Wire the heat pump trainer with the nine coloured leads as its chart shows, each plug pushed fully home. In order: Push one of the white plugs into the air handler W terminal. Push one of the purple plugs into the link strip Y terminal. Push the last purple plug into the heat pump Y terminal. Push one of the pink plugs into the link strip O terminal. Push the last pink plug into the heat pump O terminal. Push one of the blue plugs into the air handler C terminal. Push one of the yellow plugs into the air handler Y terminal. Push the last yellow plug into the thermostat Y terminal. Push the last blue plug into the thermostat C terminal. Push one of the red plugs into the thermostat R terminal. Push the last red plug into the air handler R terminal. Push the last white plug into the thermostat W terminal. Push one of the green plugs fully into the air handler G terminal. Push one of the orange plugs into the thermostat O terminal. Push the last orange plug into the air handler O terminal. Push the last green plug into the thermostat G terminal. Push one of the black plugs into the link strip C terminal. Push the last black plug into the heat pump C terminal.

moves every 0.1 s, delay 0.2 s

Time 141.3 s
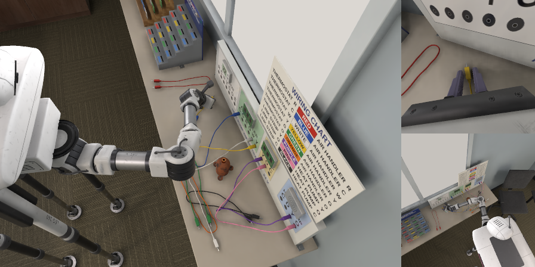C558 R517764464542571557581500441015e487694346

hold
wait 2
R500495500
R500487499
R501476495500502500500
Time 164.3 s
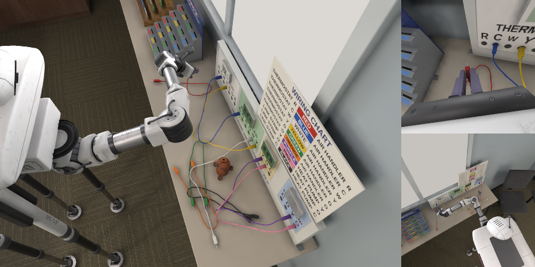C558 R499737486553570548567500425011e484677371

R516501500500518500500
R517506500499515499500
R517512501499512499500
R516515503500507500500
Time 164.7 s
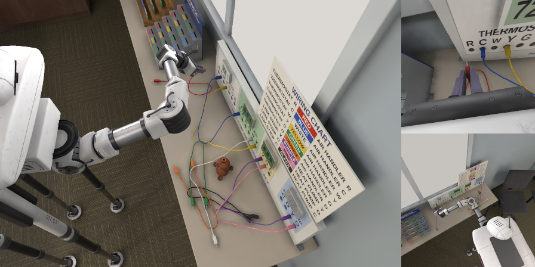C558 R507737486564570531543501410011e482678380

R515514504
R511509504
R506504503
R503501501
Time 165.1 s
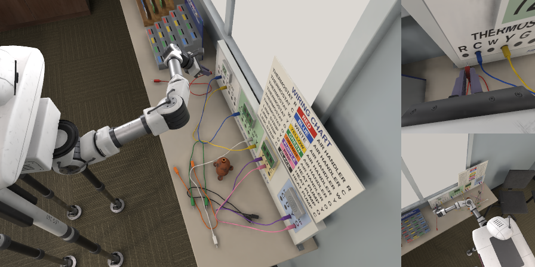C558 R514743487567570523532500405011e481683385

hold
hold
hold
hold
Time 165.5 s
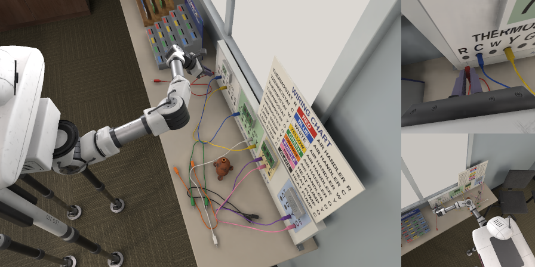C558 R516744487567570523533500405011e481684386

R502500501499501502500
R504500502499501503500
R506500502499501503500
R508500502
R509500503
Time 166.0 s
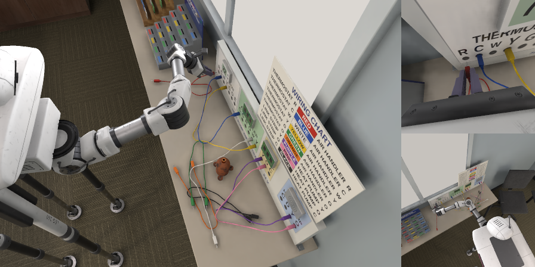C558 R516744488566572522532500405011e481684386

R509500504
R512501504
R512501504
R511501503
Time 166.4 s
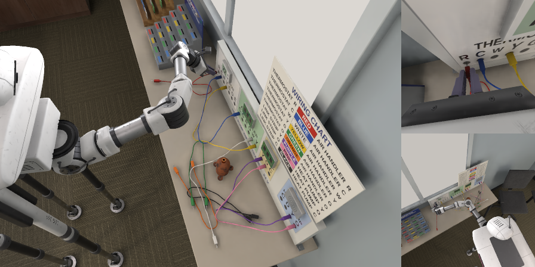C558 R520744489564574521531500405011e480685388

R511501503
hold
hold
hold
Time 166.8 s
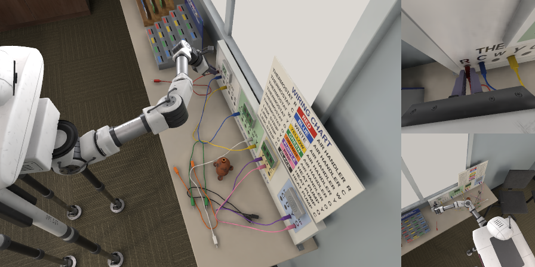C558 R522744489564574520531499405011e480686389

hold
hold
hold
hold
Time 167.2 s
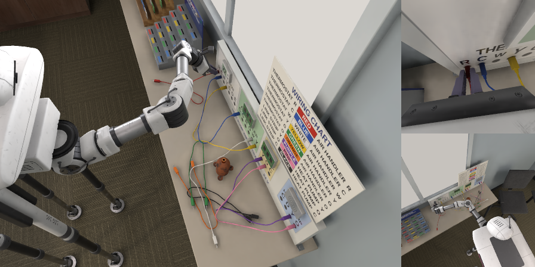C558 R522744489564574520531499405011e480686389

hold
R504501501501500499517
R502501500e500496499
hold
R501501500
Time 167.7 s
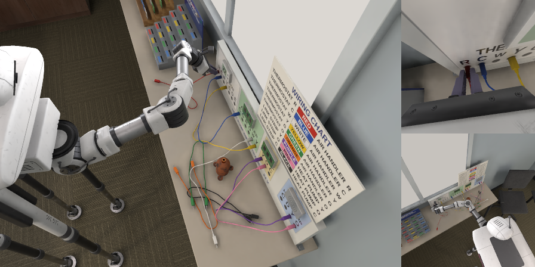C558 R522744489564574520531499405011e480686389

hold
hold
hold
hold
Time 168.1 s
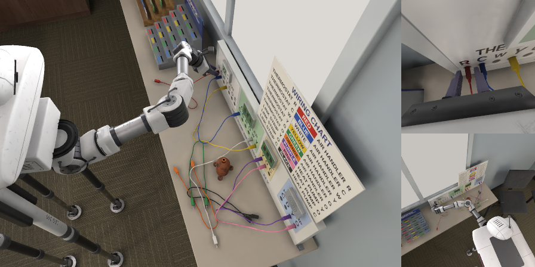C558 R522744489564574521531500405028e480685389

R497493499500500499504
R493487498500499499500
R486484497500496500500
R481484496500493500500
R478489497500488500500
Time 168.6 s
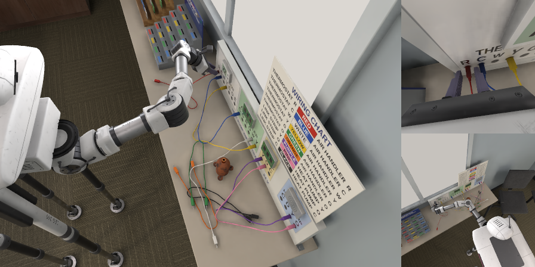C558 R521741489565573521532500405028e480683388

R478496499500484500500
R480500500500483500500
R482501501500482500500
R482501502500481500500
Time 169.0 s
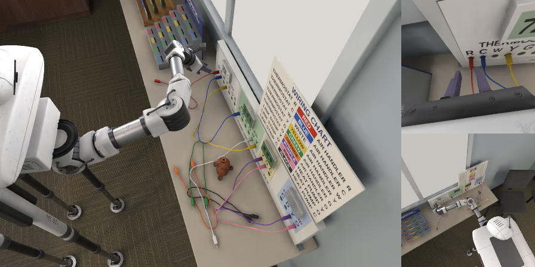C558 R512737488561573532547500412032e482679380

R482502502500481501500
R482502501500482501500
R483502501501482500500
R482502502501481500500
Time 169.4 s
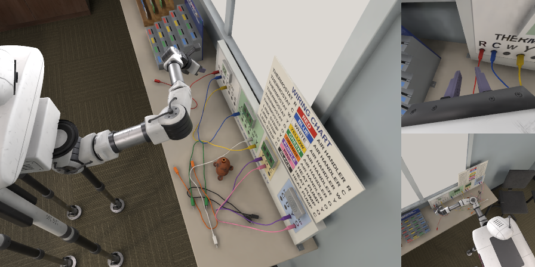C558 R503737489549573548570500428032e484679372

R482502501500481500500e502501486
R482502501500482500500e501499488
R482502501500482500500
R482503501500481500500
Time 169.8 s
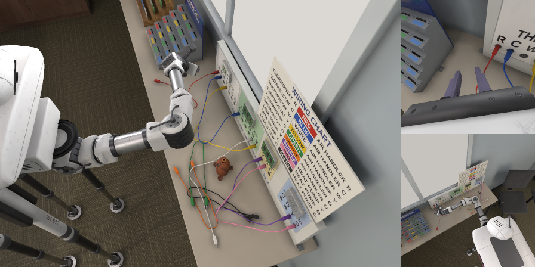C558 R496738489534572560587500451032e485680366

R482502501501481501500
R482502501501482501500
R482502500500482500500
R482502501500481500500
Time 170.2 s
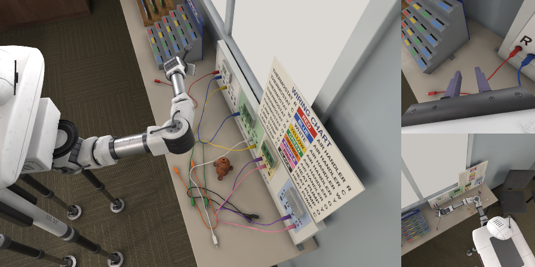C558 R488739489516572567597500477032e486681361

R482503501500481500500
R482503501500481500500
R482502500501481500500
R482502500501481500500
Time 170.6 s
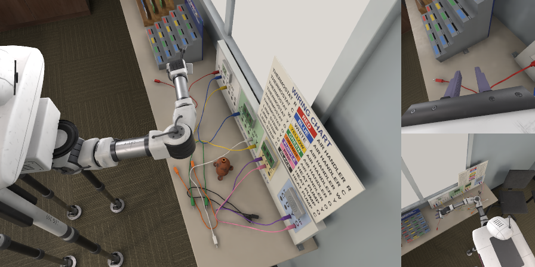C558 R480740490497572569600500505032e487686360

R482502500500482500500
R481502501500482500500
R482502500500481500500
R483502500500481500500
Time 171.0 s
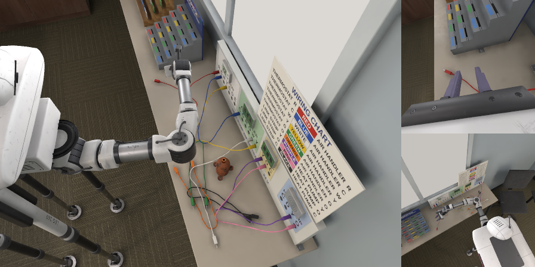C558 R472741490478571566595500532032e488695361

R482502500500481501500
R482502500500482501500
R482503500500482500500
R482504500500481500500
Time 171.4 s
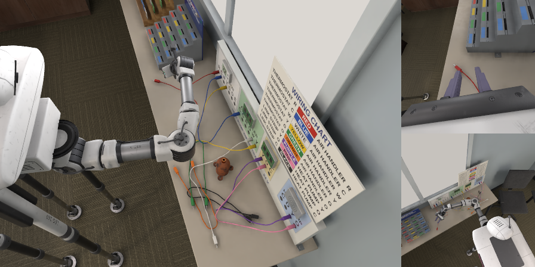C558 R465741490462571559584500555032e487703366

R482506500500481500500
R483512500501482500500
R484519500501484500500
R488525500500488500500
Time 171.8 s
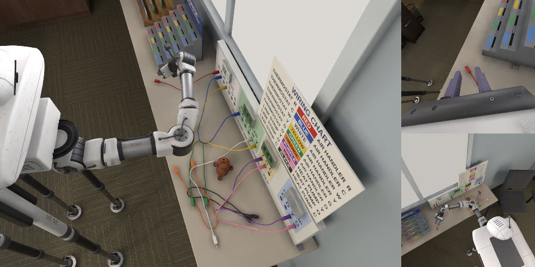C558 R456743490445571544562500578032e485708374

R492528500499492500500
R497527500500496500500
R499524500500498500500
R500515499
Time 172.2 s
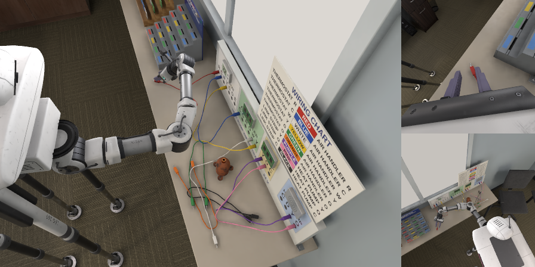C558 R451754490437571533546500589032e483714381

R500506500
hold
hold
R500500500
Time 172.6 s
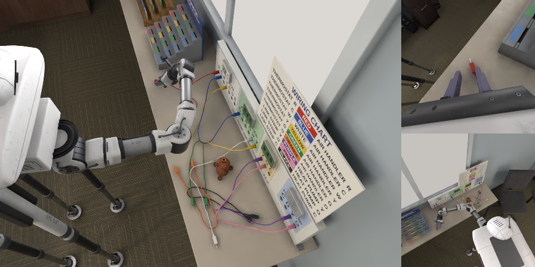C558 R450761489437571531545500590032e482718381

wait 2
R499495502500498500500
R498491504500495500500
R496492508500490500500
R495496510500487500500
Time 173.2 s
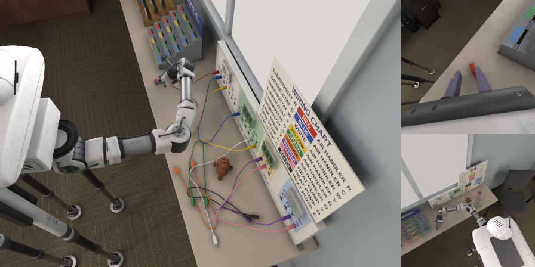C558 R450759490436571530543500590032e482717382

R495502508500489500500
R497508505500493500500
R499509502500496500500
R500505501
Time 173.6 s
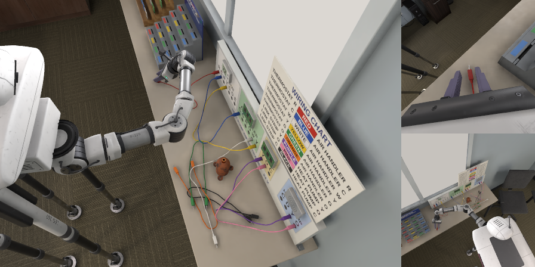C558 R448759493432571519528500596032e478715392

hold
hold
hold
R500506500500502500500
R500510500500503500500
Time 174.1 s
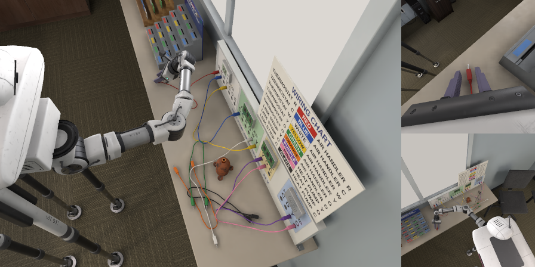C558 R448761494432571518525500597032e477716394

R500509499500503500500
R500506499
R500503500
hold
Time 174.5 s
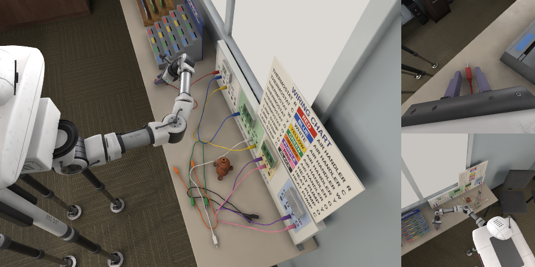C558 R448764494432571520529500596032e477718393

hold
R500500500
R500500500500500500468
hold
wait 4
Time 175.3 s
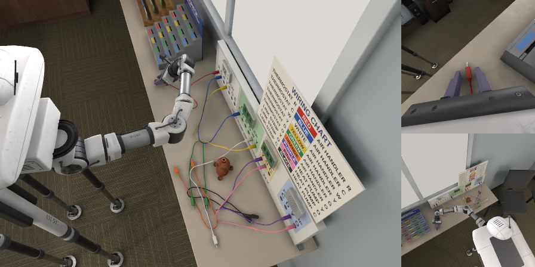C558 R448764494432571520529500596032e477719392

hold
hold
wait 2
R501494500
R501487498500501500500
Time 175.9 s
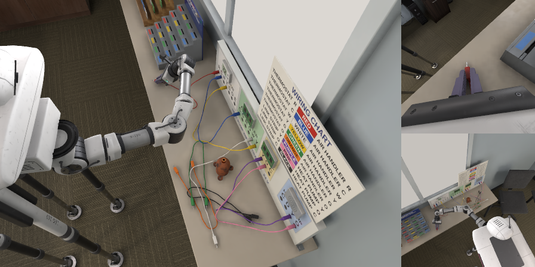C558 R448764494432571520529500596011e477719392

R504478493500505500500
R507472487500509500500
R512468480500513500500
R514468476500517501500
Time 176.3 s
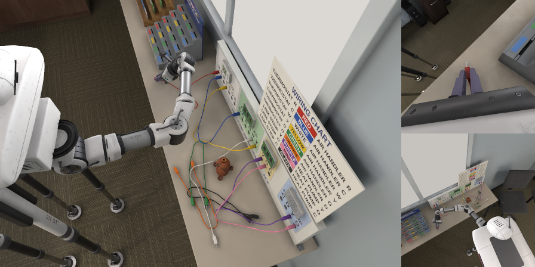C558 R449759492433571523532500595011e479716390

R515469473500519501500
R516470472500519500500
R516472473500518500500e507480452
R516476473500518501500
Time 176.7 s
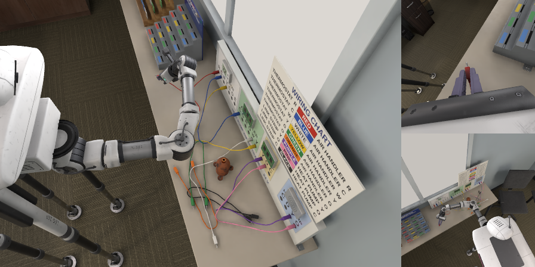C558 R455745483441571538554500584011e486710370

R516483473500519501500
R516489473500519500500
R516492473500519500500
R516492473500519500500
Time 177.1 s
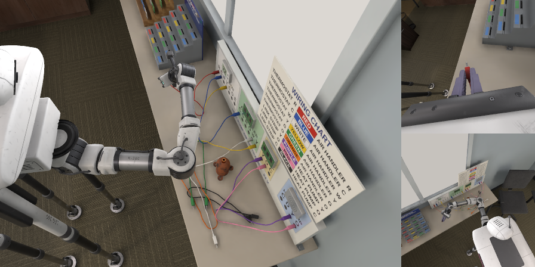C558 R462735471454570554576500565011e488703350

R516492472500519500500
R517493472500519500500
R517493472500518500500
R517492473500519500500
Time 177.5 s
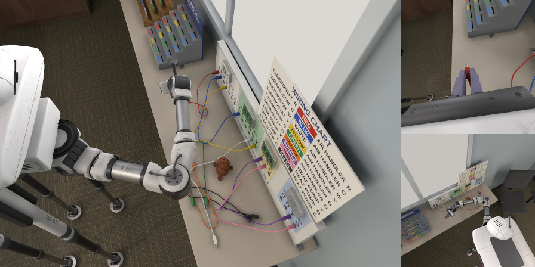C558 R470730457474570566593500537011e485695330

R517492473500519500500
R518494474499519500500
R521497476500519500500
R525501478500519500500
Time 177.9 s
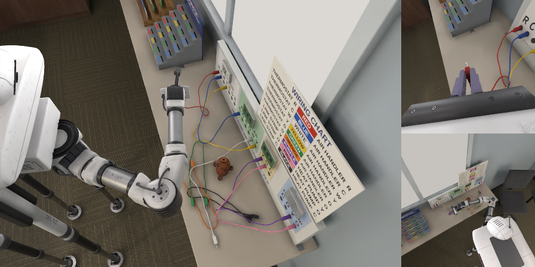C558 R477727446491570571599500512011e478686315

R528504480500519500500
R530505482500519500500
R530505482500519500500
R530505482500520500500
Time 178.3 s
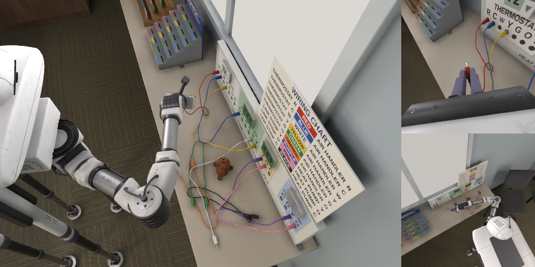C558 R489728436514570570598500480011e471678306

R531506482500520500500
R531506482500519500500
R530506482499519500500
R530505482499520499500
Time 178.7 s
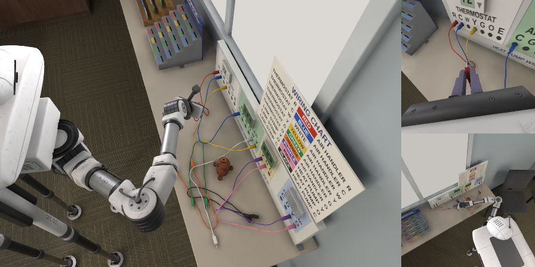C558 R501730429532570564590500455011e468675303

R531505482500520499500
R531505482500519500500
R530506482500519500500e504503504
R529506481500519499500
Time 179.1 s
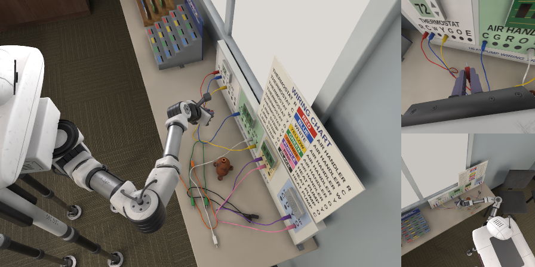C558 R514732421549570552573500431011e469677303

R529506481500519499500
R530508482500519500500
R528513486499516500500
R526517491499512500500
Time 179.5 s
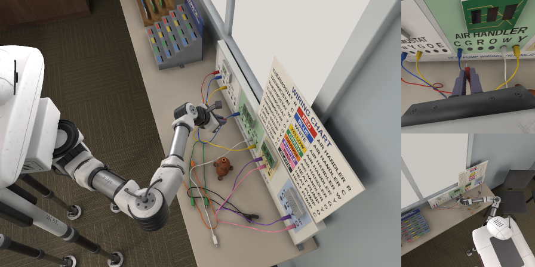C558 R529735411563570534547500412011e471679305

R521518497500507500500e509510512
R516517501500503500500
R511510503500501499500
R507504502
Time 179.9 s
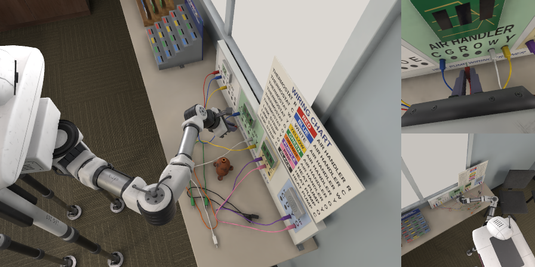C558 R539743408567570523533500406011e475683309

R503501501
hold
hold
hold
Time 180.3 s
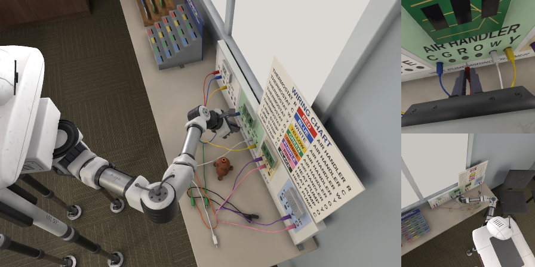C558 R542745409568570523532500405011e476686311

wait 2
R502500501500501500500
R504499502
R506499503500501500500
R508500503
R509500503
R509500503
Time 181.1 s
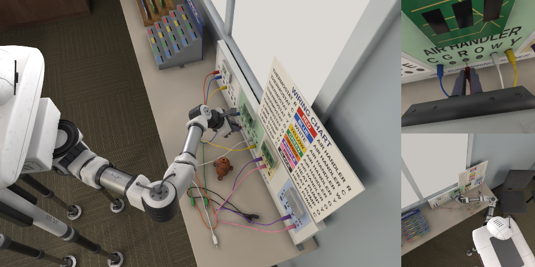C558 R543744410568570522531500405011e477686313

R511500504
R512500504
R510500503
R509501503
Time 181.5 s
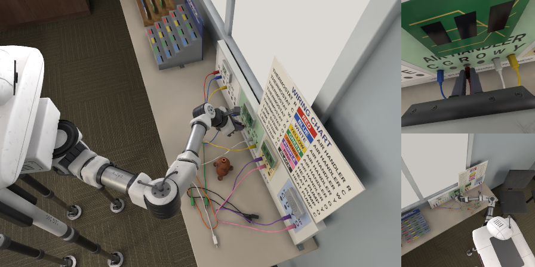C558 R547744411568570522531500405011e478686315

hold
hold
R504501501501500499517
R502501500
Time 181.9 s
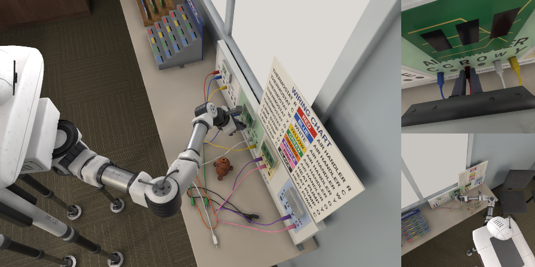C558 R548744412567571521531500405011e479686316

R501501500
hold
hold
hold
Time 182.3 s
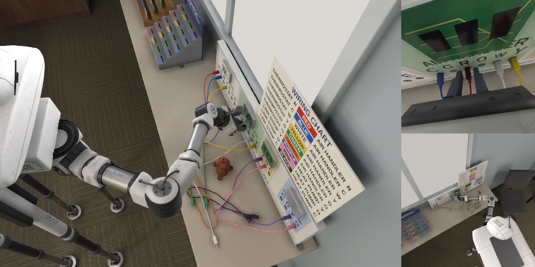C558 R548744412567571522531500405025e478687316

hold
hold
R497493499500500500504
R494485496500501500500e496487497
R492478489500504500500
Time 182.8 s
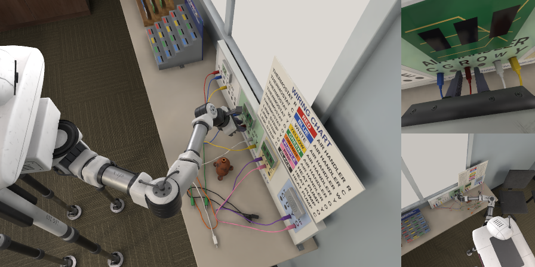C558 R548745412568570522531500405028e478687315

R490476481500507500500
R489483469500512500500
R488493459500516500500
R489499455499518500500
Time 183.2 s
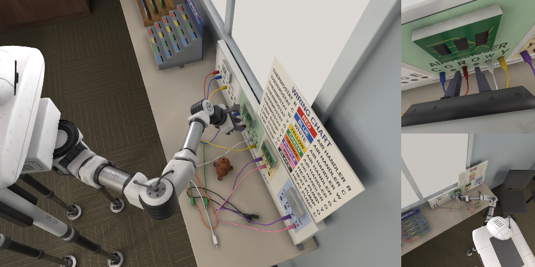C558 R545736407569570518525500403032e475681312

R489501454499520500500e488492485
R489503453500520500500e487493484
R488504453500519501500
R488505453500519501500
